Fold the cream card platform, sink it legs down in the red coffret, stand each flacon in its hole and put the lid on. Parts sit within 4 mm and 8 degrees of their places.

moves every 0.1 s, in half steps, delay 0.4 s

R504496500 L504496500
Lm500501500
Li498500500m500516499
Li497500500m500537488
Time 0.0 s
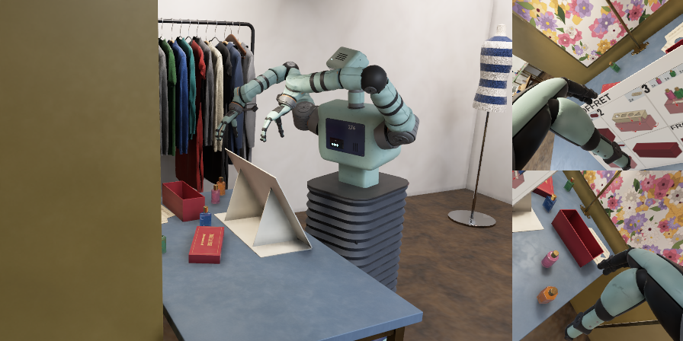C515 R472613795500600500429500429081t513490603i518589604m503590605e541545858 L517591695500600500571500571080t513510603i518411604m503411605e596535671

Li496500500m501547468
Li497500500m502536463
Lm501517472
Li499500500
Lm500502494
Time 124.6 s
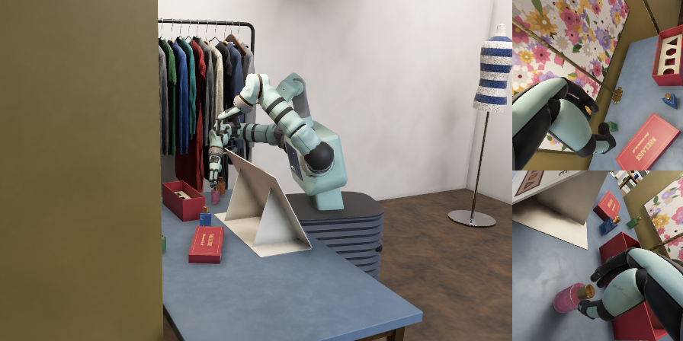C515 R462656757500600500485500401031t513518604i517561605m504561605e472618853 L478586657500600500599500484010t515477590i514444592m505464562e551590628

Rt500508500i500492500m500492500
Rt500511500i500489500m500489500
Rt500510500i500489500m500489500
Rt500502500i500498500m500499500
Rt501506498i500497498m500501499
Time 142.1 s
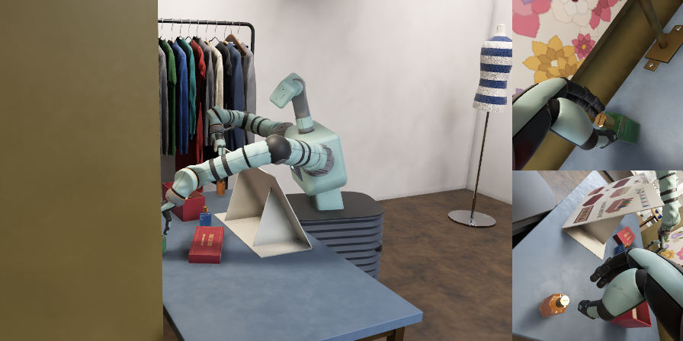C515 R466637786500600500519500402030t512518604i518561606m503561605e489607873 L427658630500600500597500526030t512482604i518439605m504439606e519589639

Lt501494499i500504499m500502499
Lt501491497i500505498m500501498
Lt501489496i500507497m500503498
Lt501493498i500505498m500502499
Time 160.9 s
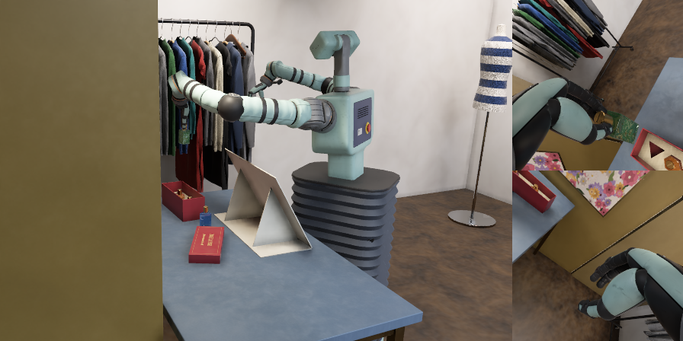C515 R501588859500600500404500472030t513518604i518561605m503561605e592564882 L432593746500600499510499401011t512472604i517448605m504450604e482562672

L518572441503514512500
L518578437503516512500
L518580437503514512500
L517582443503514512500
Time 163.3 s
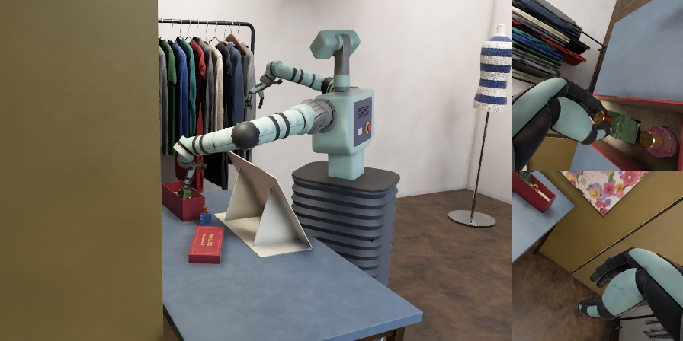C515 R501588859500600500404500472030t513518604i518561605m503561605e592564882 L438647722482598505491504401011t513472604i517448605m504450604e495582653

L500500500498500498500
L498502502498500496500
L498504502499500494500
L494508501497500492500
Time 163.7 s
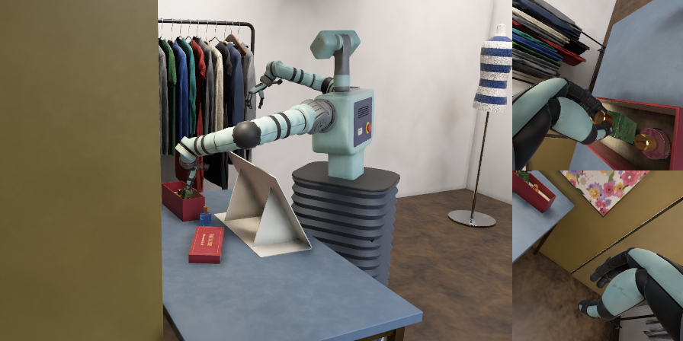C515 R501588859500600500404500472030t513518604i518561605m503561605e592564882 L439647722481598506491504401011t513472604i517448605m504450604e495581652

L492508503497500490500
L496502502499500492500
hold
hold
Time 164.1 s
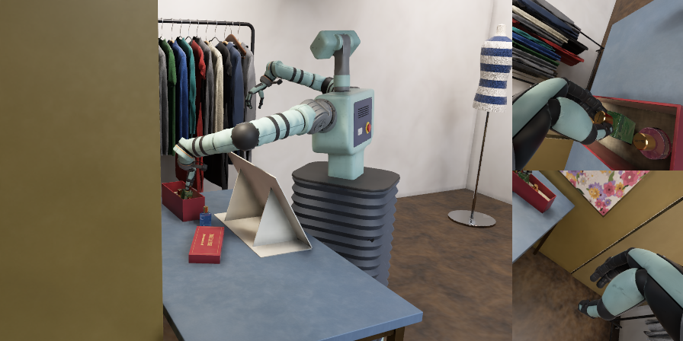C515 R501589859500600500404500472030t513518604i518561605m503561605e592564882 L438649722485599504491503400011t513472604i517448605m504450604e494582654

L496504504497498494500
L489512505495498485500
L487518505495500485500t500488496i500509497m499504498
L492520503495500489500
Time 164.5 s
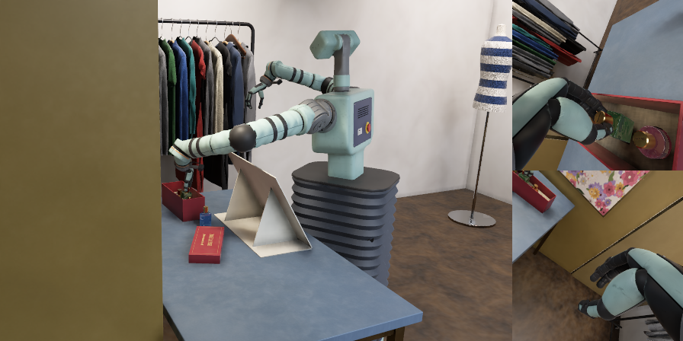C515 R501589859500600500404500472030t513518604i518561605m503561605e592564882 L437650722490599503491503400011t513472604i517448605m504450604e492585656

L498516502
L502512500
L504506498500500500500
L504502500
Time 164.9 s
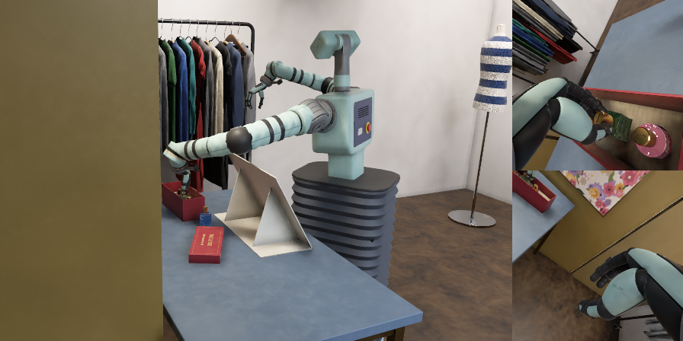C515 R501589859500600500404500472030t513518604i518561605m503561605e592564882 L435654723500600500491500400010t512472604i518448605m504450603e489588662

hold
hold
Lt502491497i500506498m500502499
Lt501497499i500502499m500501500
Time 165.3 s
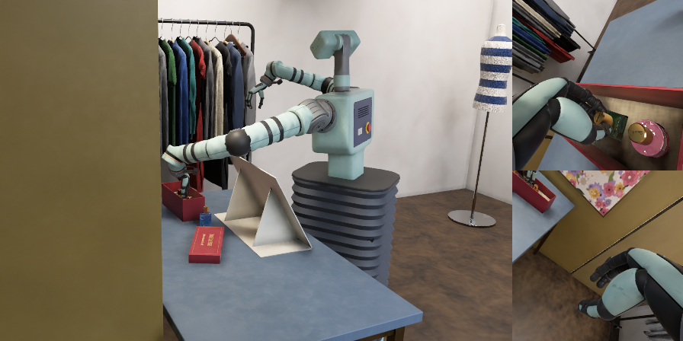C515 R501588859500600500404500472030t513518604i518561605m503561605e592564882 L435657723501600500492500400010t511472604i518448605m503450603e488590664

Lt500501500i500499500m500499500
Lt500501500i500498500m500498500
Lt500501500i500498500m500498500
Lt500502500i500497500m500497500
Lt500503500i500497500m500497500
Lt500503500i500498500m500498500
hold
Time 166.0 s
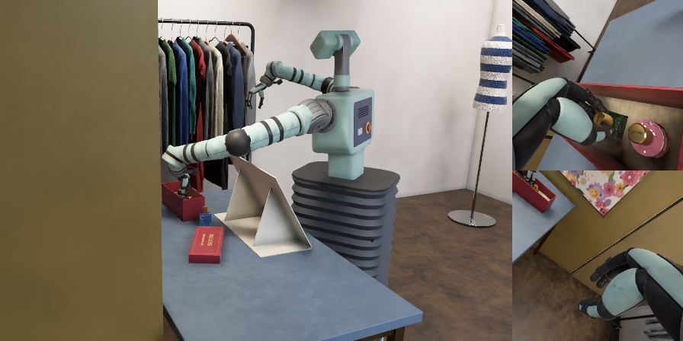C515 R501588859500600500404500472030t513518604i518561605m503561605e592564882 L435657723501600500492500400014t511474604i518446605m503449603e488590664

Lm500498501
Lt501501500m500497501
Li499499500
R502500498 L502492498t501501500m501498501
R495516493500492500500 L502474498
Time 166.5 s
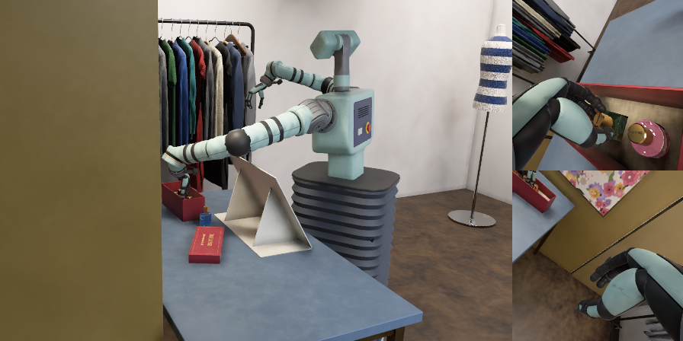C515 R501588859500600500404500472030t513518604i518561605m503561605e592564882 L435657723501600500492500400020t511477604i518443605m503445604e488590664

R485536485500484500500 L502452500
R474556477500478500500 L502434500
R466572473500472500500 L506420503e499454486
R463580468500470502500 L512412505e504448484
R463584468500468502500 L518408506e506450484
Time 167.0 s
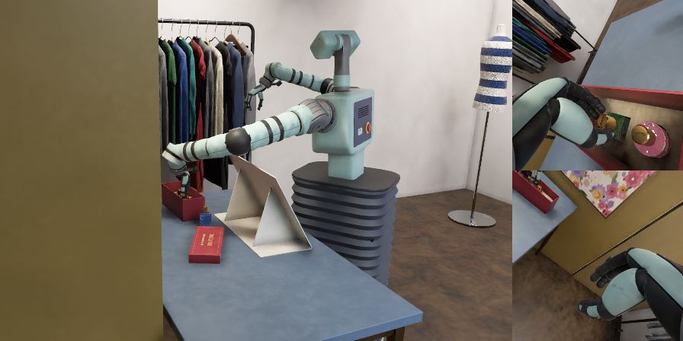C515 R500591858500600500405500468030t513518604i518561605m503561605e591565882 L435654723501600500492500400023t512478604i517443605m504443605e488589663

R463582468500468502500 L524404506
R463584466502468500500 L527404509
R463582466502468502500 L527402509
R463582468500468502500 L527404509
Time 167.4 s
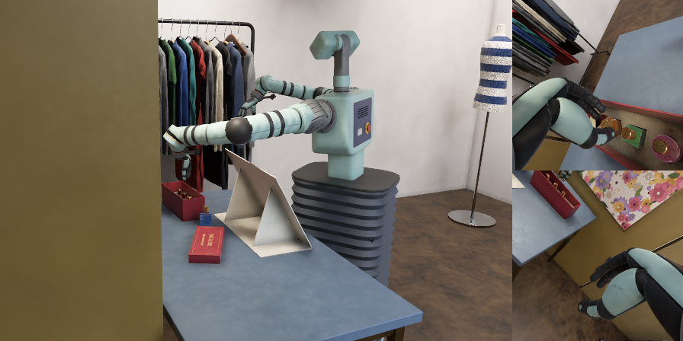C515 R491608851500600500414500448030t513518604i518561605m503561605e582576880 L436636724500600499492499400023t512478604i517442605m504443605e489579660

R465578470500470500500 L527404511
R468570473502472502500 L527404511
R478550478502478502500 L525408508
R485530487502488502500 L525416508
